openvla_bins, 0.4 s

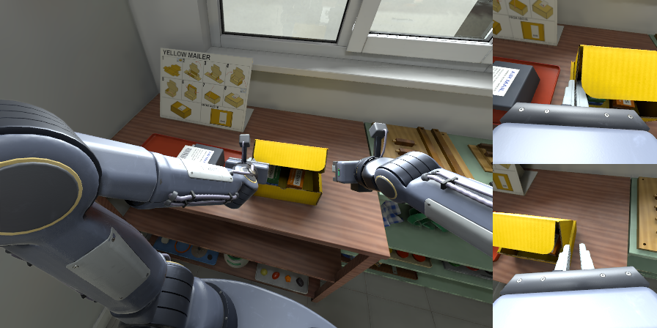R 257 12 563, -2 -4 100, 100 -3 2, 18. L 18 -6 642, 17 -24 95, 98 16 -13, 2. Base. Head 18 48. Camera 598, 0 -67 -74

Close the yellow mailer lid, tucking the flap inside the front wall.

129 121 122 115 115 115 41 128 128 128 128 128 128 0 128 128 128 128 128
